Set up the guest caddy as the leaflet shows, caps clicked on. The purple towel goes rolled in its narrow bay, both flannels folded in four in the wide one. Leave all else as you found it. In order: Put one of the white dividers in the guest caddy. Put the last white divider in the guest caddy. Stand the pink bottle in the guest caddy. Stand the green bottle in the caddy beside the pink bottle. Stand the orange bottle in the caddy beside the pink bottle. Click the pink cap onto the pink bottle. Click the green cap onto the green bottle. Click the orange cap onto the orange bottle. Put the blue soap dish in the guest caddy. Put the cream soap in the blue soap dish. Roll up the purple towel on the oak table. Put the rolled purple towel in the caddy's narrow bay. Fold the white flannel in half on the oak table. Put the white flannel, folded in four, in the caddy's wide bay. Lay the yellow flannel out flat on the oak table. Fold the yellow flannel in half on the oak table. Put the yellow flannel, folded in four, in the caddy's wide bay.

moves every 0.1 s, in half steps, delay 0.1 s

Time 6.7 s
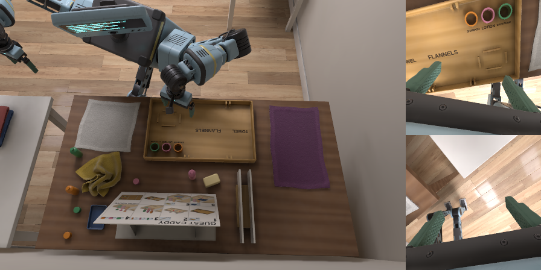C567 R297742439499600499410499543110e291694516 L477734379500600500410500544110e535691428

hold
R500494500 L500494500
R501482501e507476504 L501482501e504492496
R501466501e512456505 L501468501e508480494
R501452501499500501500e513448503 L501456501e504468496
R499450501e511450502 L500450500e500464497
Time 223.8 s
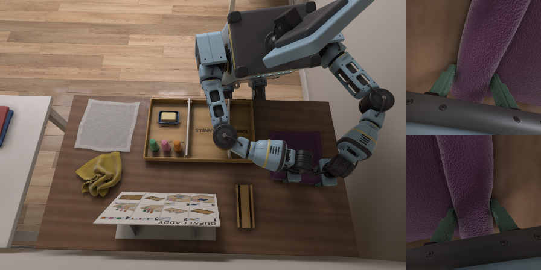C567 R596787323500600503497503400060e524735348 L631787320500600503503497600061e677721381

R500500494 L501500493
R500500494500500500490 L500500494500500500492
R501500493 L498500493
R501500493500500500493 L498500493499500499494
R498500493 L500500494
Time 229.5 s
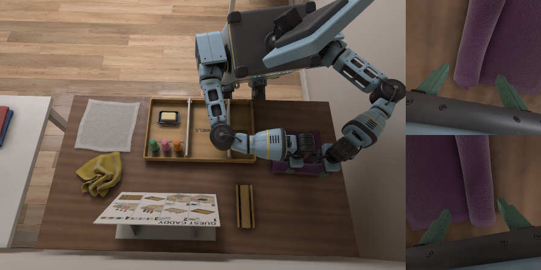C567 R597776335500600500497500400084e522732347 L632776332500600500503500600084e686715387

R499512499 L500512503
R500524497 L500524506
R500528497 L502528504
R500528497 L501528499
R500532500 L500532500e499508499
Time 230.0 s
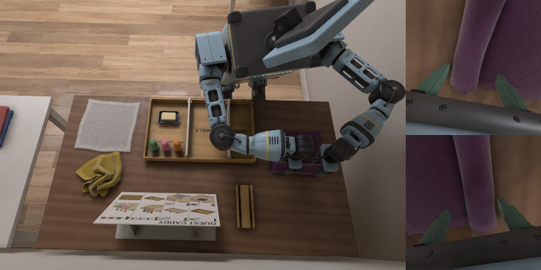C567 R597781334500600500497500400084e521734347 L632782333500600500503500600084e686718387

R500534503 L499534504
R501518508 L499518510
R500500516 L501500514
R500490518 L502488515
R500486518 L501486520
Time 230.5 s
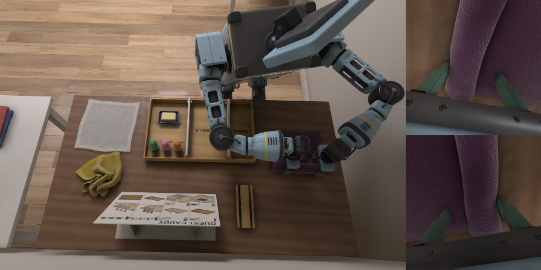C567 R597785336500600500497500400084e521737348 L632785335500600500503500600084e687719388

R500484524 L501486523
R502486528e501492499 L500486527
R502490528e501492499 L500490527
R500494524 L500494524
R500498521 L501496523
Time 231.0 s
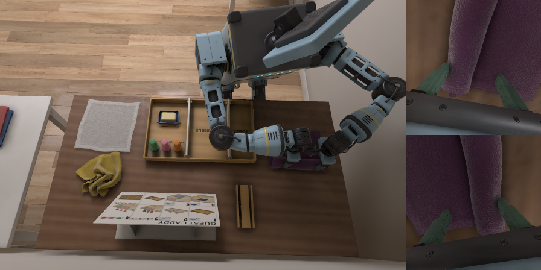C567 R597781343500600499497499400084e521735348 L632782342500600500503500600084e690717391

R501498523 L501496523
R502498528 L502498525
R500498530 L500498527
R500500530 L500500530
R500500530 L500500530
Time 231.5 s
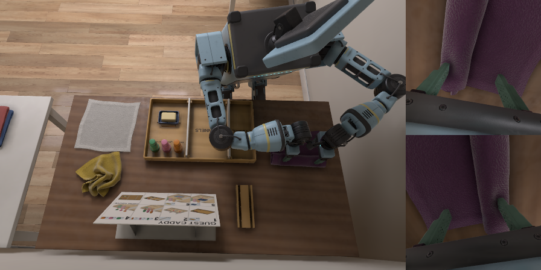C567 R597781351500600499497499400084e521737348 L632781350500600500503500600084e694717395

R500500530 L502502528
R502502528 L502502528
R502502528 L500502530e511494512
R500498527 L502498528
R498480517e504486498 L501480517
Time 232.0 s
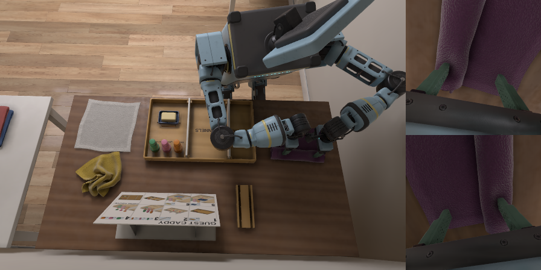C567 R597781358500600499497499400084e522738348 L632781357500600500503500600084e697717398

R499464501501500501500e501462493 L500464503
R499466483e498454490 L498466485
R500480470e495468493 L498478469
R499492462e490486496 L499492462
R499500462 L499500462
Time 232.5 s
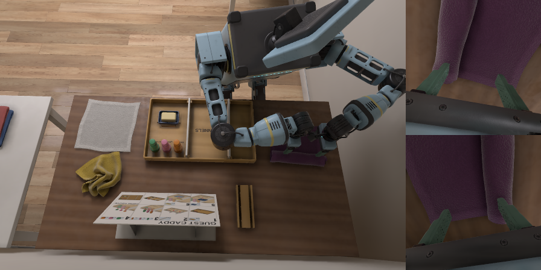C567 R597774354500600500497500400084e522730347 L632774353500600500503500600084e696713397

R499504462 L498504463
R499504465 L498504466
R499502477 L500504479
hold
hold
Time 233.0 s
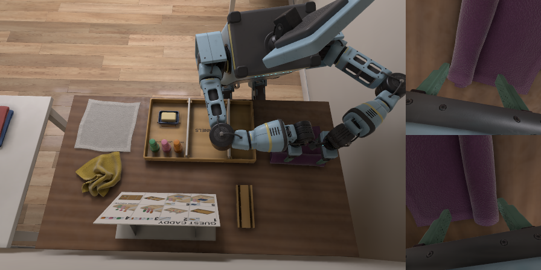C567 R597775347500600500497500400084e521730347 L632775346500600500503500600084e693714394

hold
R501514508500500500496 L501514508500500500496
R501528517500500500494 L500528518500500500494
R501528514 L501526517
R502518507 L500518506
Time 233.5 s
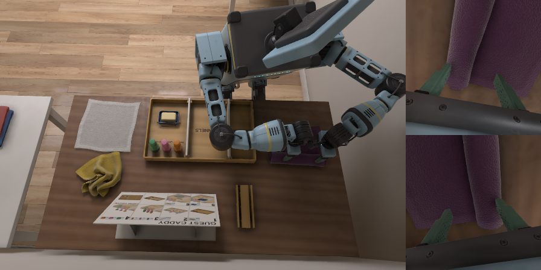C567 R597779350500600500497500400078e521732347 L632779349500600500503500600078e694716395

R500514503 L500516500
R500514503 L500514503
R499510510 L501508511
R500504521 L501504520
R500502524500500500497 L501502523
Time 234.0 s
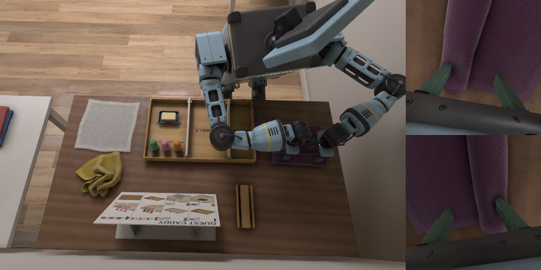C567 R597782352500600500497500400078e521734347 L632782351500600500503500600078e695718396

R500502524 L500502524
R500500524 L500502524e506494508
R501500523 L501500523
R501500523 L501500523
R500502524 L501502523
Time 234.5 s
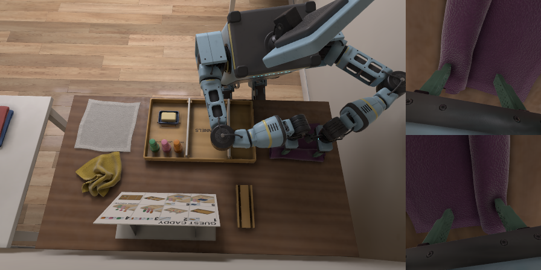C567 R597782359500600500497500400075e522735348 L632782358500600500503500600078e697717399

R500500521 L501500523
R500500521 L501500523
R501500523 L500500521
R500500521 L500500521
R499500513
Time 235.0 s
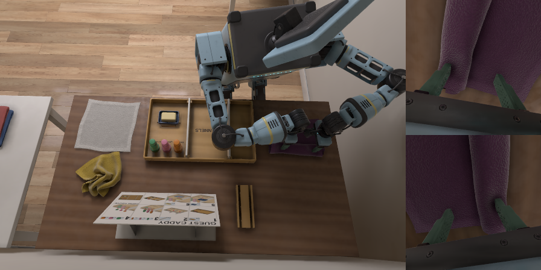C567 R597782365500600500497500400075e523736348 L633782364500600500503500600078e699717402

R500502506 L500502506
hold
L500500500
R500498500 L501498499
R500488497506500500500e497490497 L500488497506500500500
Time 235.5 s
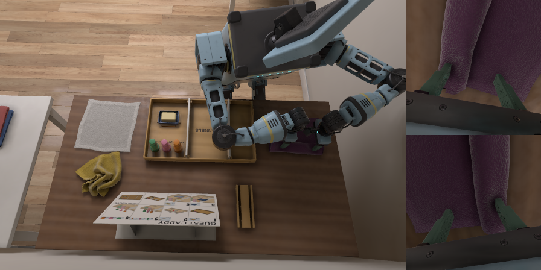C567 R597782365500600500497500400075e523736348 L633782364500600500503500600078e700717402

R501478493511500499500 L500478494511500499500
R499474492514500499500 L499474492514500499500
R499474492516500500500 L498474490516500500496
R500482484518500500500 L498480485518500500500
R500490476523500499497 L499490477521500500500
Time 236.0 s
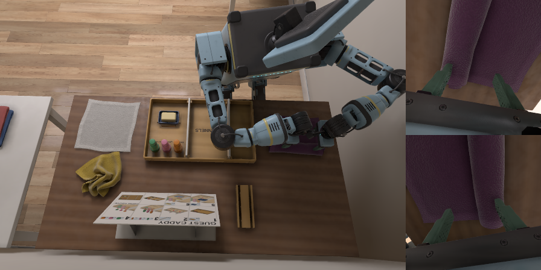C567 R598776363500599512498512401075e522734348 L633777362500599512503488599074e697715399

R500494470523502499500 L500494473524500500500
R500494470523502499500 L498494472524500500496e465498464
R500494473524500500500 L497496473523500499500e464496465
R500498473524500500496 L498498475523500499500
R502506480525500498500 L499504480527500500500
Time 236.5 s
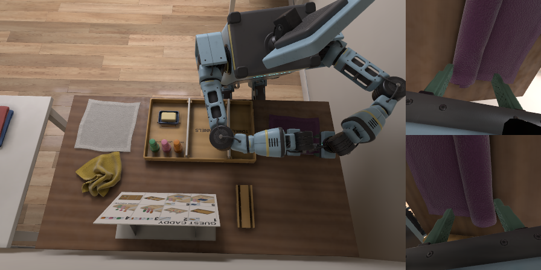C567 R597774356501594534497534406068e522736348 L632775355501594534503466594070e689715390

R501518490530500500500 L499516492531500498496
R501518493531500498500 L500520494531500498500
R500518494530500500497e512508505 L500520494530500500500e457514473
R498516496521500500500e509500502 L500516497521500500500e468500479
R500512500511500499500 L500512500511500499500e479496487
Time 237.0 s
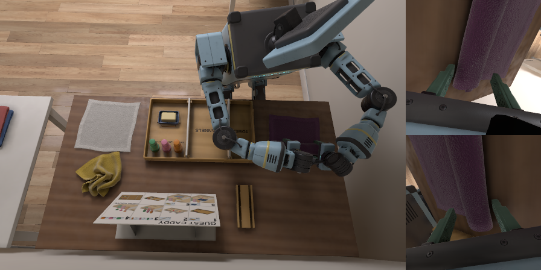C567 R597779353502580560498560420065e526740350 L632779352501580560503440580066e676719380

R502510504508500499500 L500510503508500499500e487496494
R500510503508500499500 L500510503507500498500e488498495
L500506500504500498500
R500502500
L500500500
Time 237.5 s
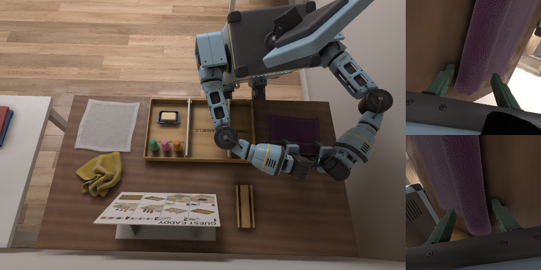C567 R597781353502576564498564424065e527742350 L632781352502577564502436577066e673719379

hold
R500500500500500500490 L500500500500500500489
R500504500 L500502500
R500506503500500500483 L500506503500500500488
R499508504 L500508506
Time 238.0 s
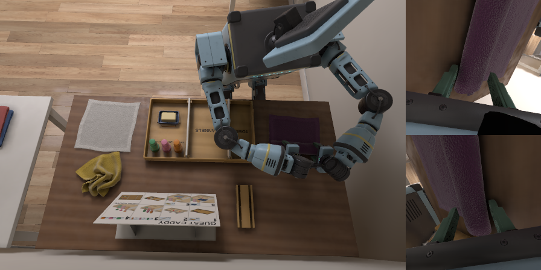C567 R597782353502576564498564424048e527742350 L632782352502577564502436577048e673719379

R500508503500500500492 L502508504500500500492
R500506500 L500506500
R500506500500500500490 L499506499500500500490
R500506500500500500490 L500506500500500500490
R500506500 L500506500
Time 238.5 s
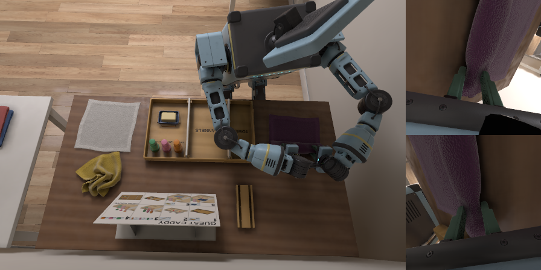C567 R597784354502576564498564424028e527743351 L632784353502577564502436577028e674720379

hold
hold
hold
R500500500500500500503 L500500500500500500503
hold
R500500500500500500497 L500500500500500500497
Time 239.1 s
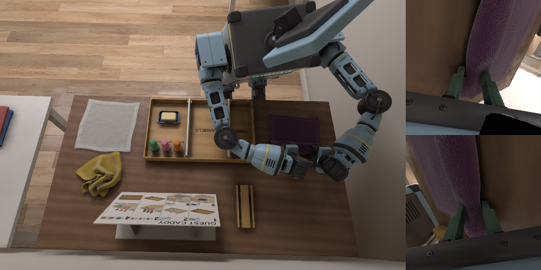C567 R597784354502576564498564424031e527743351 L632784353502577564502436577031e673721379

hold
R500500500500500500490
R500500500500500500497 L500500500500500500497
R499502501500500500505 L500502503
R500502503 L502502504500500500496
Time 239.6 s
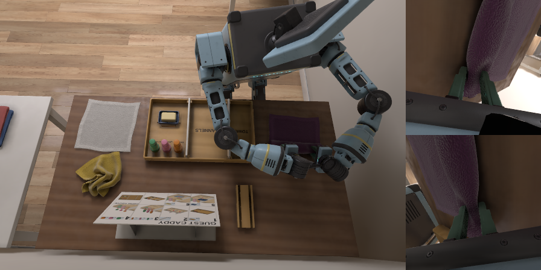C567 R597784354502576564498564424026e526743351 L632784353502577564502436577025e674721379

R500504506500500500496 L500504506
R500504506500500500490 L500504506500500500497
R500502506 L500504506
R500502506500500500497 L502502504500500500495
L502504504
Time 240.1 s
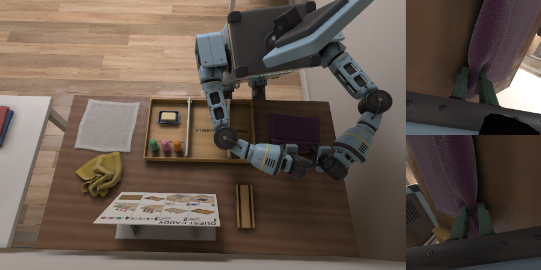C567 R597784355502576564498564424015e526744351 L632785354502577564502436577016e674721379

R500504503 L502504504
hold
hold
hold
R499502501499500501492 L500504503500500500492
R499502501499500501492 L500504503500500500492
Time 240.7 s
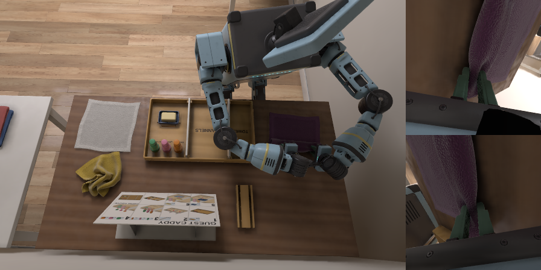C567 R597785356502577564498564424014e526744351 L632785355502577564502436577016e675721380

R500502500500500500494 L501502501500500500493
R500502500500500500494 L500504500500500500494
R500502500500500500495 L500504500500500500494
hold
hold
hold
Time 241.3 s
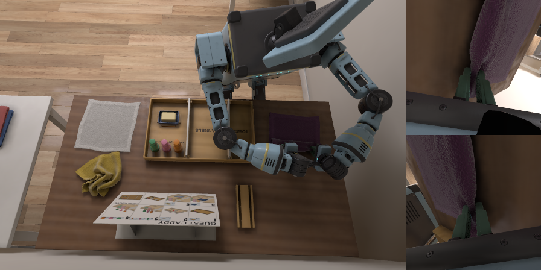C567 R597785356502577564498564423011e526744351 L632785355501577564503436576012e675721380

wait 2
R500496497496500502500 L503498497496500499500
R499490492492500501500 L502492491490500499500
R499480483482500500500 L500482484482500500500
R500474476476500500500 L499474477476500500500
R498476472472500502500 L500474473472500502500e518466510
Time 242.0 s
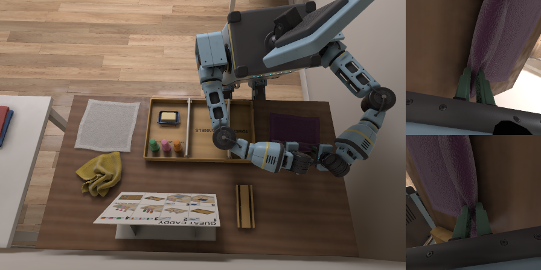C567 R597781352502584554498554416011e525740349 L632781352502584554503446584011e678717381

R497482473472500502500 L500482473470500500500
R498486475470500500500 L501486474470500500500
R500490473470500500500 L500488473470500500500
R498494475470498500500e494470495 L500492473470500500500
R498494475469498502500 L498494475470500500500
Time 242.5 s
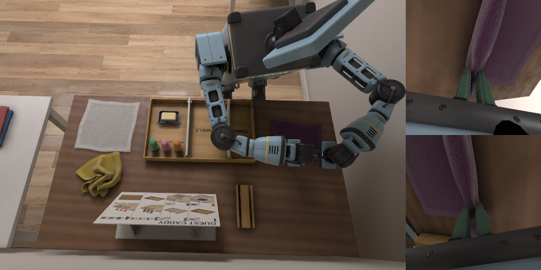C567 R597777346501595531497531405011e523735348 L632778345501595531503469595011e682712384

R498494475469500502500 L498494475469500502500
R498496475470500500500 L501496474469500502500
R498494475470500500500 L501494474470500500500
R498496475470500500500 L501496474470500500500
R498498475472500502500 L501496474470500500500
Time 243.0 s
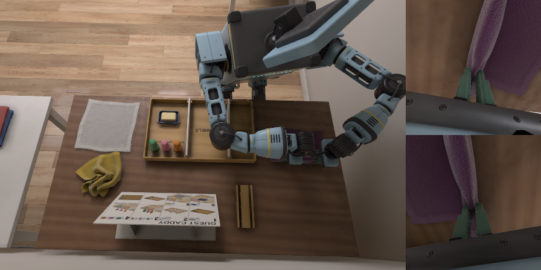C567 R597776338500600499497500400010e521727346 L632776337500600500503500600010e688709390

R498498475472500502500 L501498474470500500500
R500496476470500500500 L501498474469498499500e515492513
R497498476470500500500e497480497 L501500474470498500500
R497498476469500502500e500480500 L501498474470500500500
R498498475469500502500e504486501 L501496474467500501500
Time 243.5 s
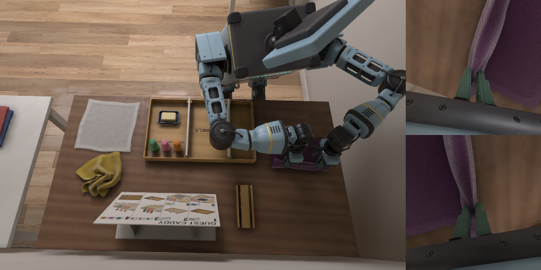C567 R597774331500596471497471404010e520723346 L632775330499596472503528596010e691707393

R499504477472498502500 L501504477470500500500
R498500475472498502500 L503502476470500500500
R497500476470500500500 L503502476470500500500
R497500479470500500500 L501502477469500499500
R499500480472500502500 L503502479469498499500
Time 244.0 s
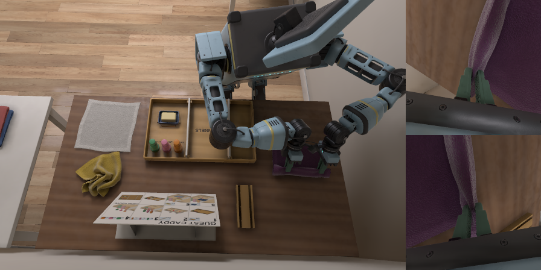C567 R597775324499584446498446416010e521722346 L631775324498584446503554584009e695711396

R499502480469500502500 L503502479469498499500
R497502482469500502500 L504502480470500500500
R498504485472500502500 L503504484470500500500
R498504487472500502500e519498503 L502506486469498499500
R496506489470500500500 L503506487469498499500
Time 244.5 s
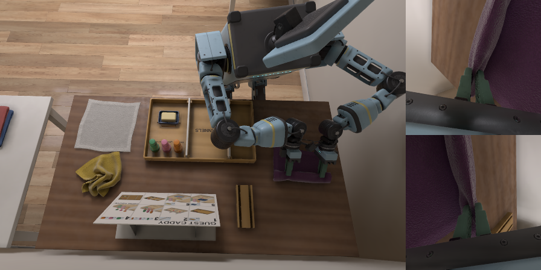C567 R596775320498565424498424435009e524722346 L631776319497565424502576565009e697719398

R498506490470500500500 L504508490470500500500
R499506492473502503500 L505506491473500500500
R498504493479502503500 L505504494479498500500
R498502496487500499500 L504504496486498498500
R496502499494500500500 L503502497493498499500
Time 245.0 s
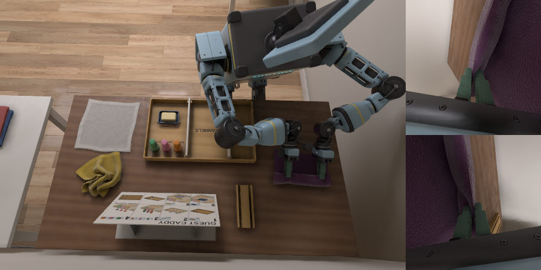C567 R597776318498548412498412452009e528723347 L631777318497549413501587549009e698726400

R497502500
hold
hold
R499504504499502501500 L504504504499498499500
R499506510 L505506510
R500510518499500501500 L505510518497498500500
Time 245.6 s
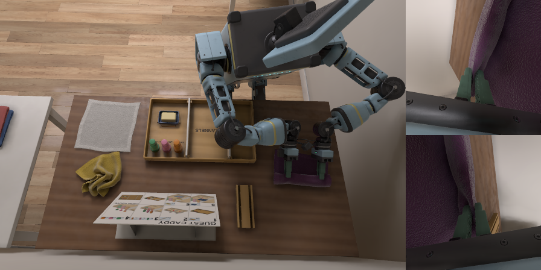C567 R596777318498546411499411454009e529724348 L631777318497546411501589546009e698728401

R499514526497500500500 L506514524
R498518530501502501500 L505520528501500499500
R499518531507502501500e509506502 L505520531507500498500
R499514534511500499500 L505518534510498498500
R499512537511500499500 L504514535513498498500e507490507
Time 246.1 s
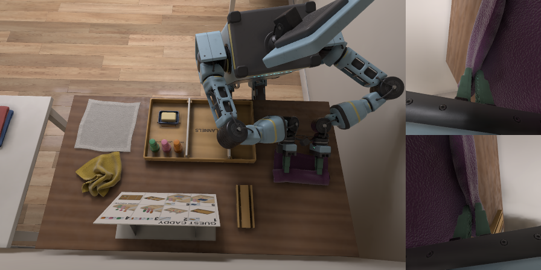C567 R597780325497547412499412453009e531727348 L631780325496547412501588547009e700730404

R499510537511500499500 L505512537513498498500
R501508538513500501500 L506510535511498499500
R501504535510502501500 L506508535511498499500
R501502533507502501500 L505506534510498498500
R499502526507500501500 L504504525507498498500
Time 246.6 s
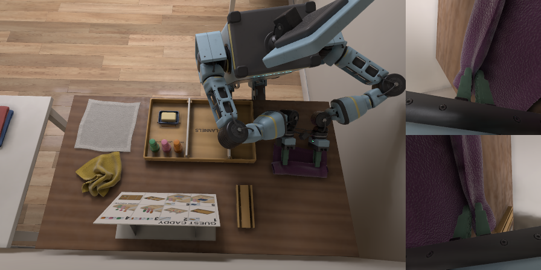C567 R597783336498556417498417444009e532730349 L631783335497556417502583556008e702729407

R500502516 L504504517506498500500
hold
R499500501
hold
hold
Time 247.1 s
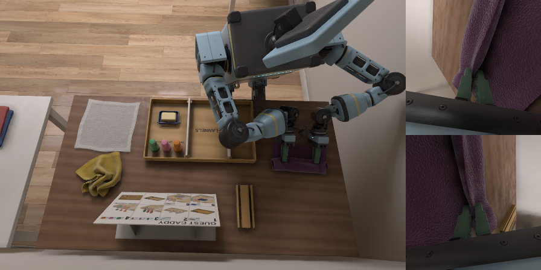C567 R597783339498558419499419442009e532730349 L631783338497558419501582558008e703729408

R500498500503502500508 L503500500504498498508
R499494501506502500515 L504496498507498498516
R497492500 L503494500
R499492501506500500505 L501492501506500500504
R502488507510500501500e496482496 L499488507511500499500
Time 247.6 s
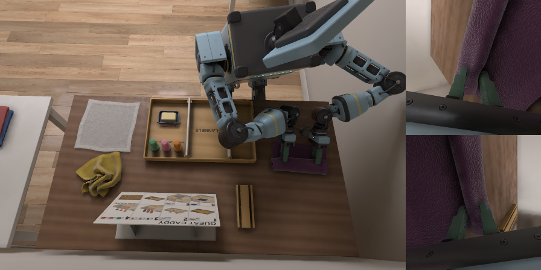C567 R597782339498561421498421439028e532730349 L632782338498561420502580561028e703727408

R501486514516500500504e498472496 L498486514517500499504
R501482520517500499500e496472496 L500484518518500500500e501466499
R501484517520500499505e493478496 L501484517518500500505
R501488508524500500500e486486495 L501486508524500500500
R500492500527500500505 L499492501530500500505
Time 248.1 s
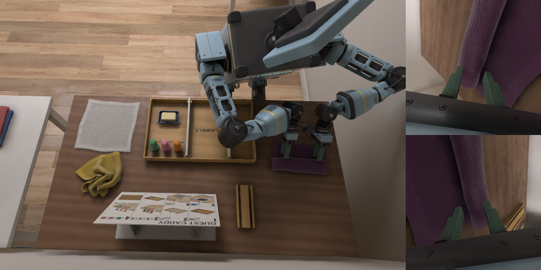C567 R597778343498573432498432427038e530724348 L632778342498573431502569573037e703720407

R500492497528500498500 L498492496530500500500
R500494497530500500505 L500492497530500500505
R501492499530500500500 L499490499530500500500
R501490499528500498505 L499492499530500500505
R500490497528500498500 L500492497530500500500
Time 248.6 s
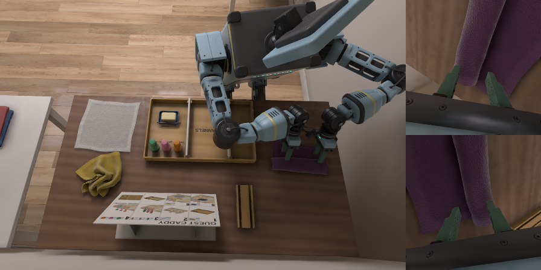C567 R597775342499590457498457410053e523724346 L632776341499590457503543590052e699712402

R500490494530500500503 L500490497530500500504e480474477
R501496490533502499500e490504499 L498494493533500499500
R501500487534502498503 L499498489533500499503
R500500484534500498500 L498502485533500499500
R499504483534500498503 L499506486535500499503
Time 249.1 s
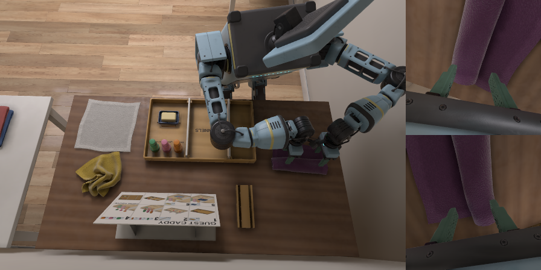C567 R597774340499599484497484401059e521725346 L632774339499599483503517598059e694707396

R499502483533500499500 L499500483535500499500
R499502483533500499503 L499500483535500499503
R502500483534500498500 L499500483534500498500
R500500482534500498504 L499500483533500499503
R500498479533500499500 L497500482533500499500
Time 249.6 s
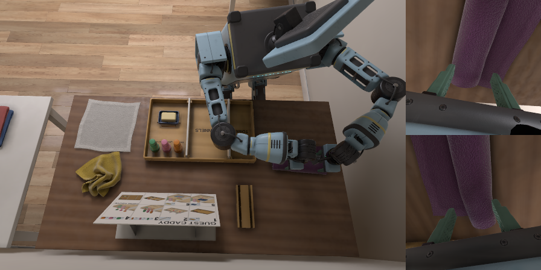C567 R597774335501598520497520402069e523729347 L632775334500598520503480598068e679710383

R502498480530500500500 L499500483531500498500
R499500489518500500500 L501500490520500499500
L501500496
hold
hold
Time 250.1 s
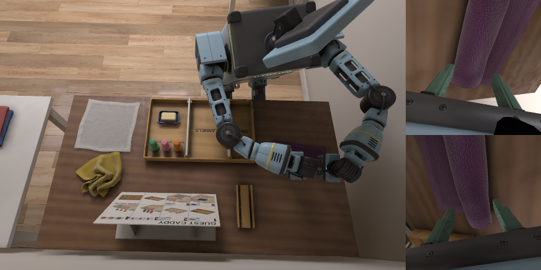C567 R597774332501594534498534406069e528730348 L632775331501594534503466594068e671712378

R501508499511502499500 L500510494511500499500
R501516496525502498497 L499518492525500498500
R500520494530500500500 L498522493530500500500
R500520494527500500500 L498520496527500500497
R500516500518500500500 L500516500520500499500
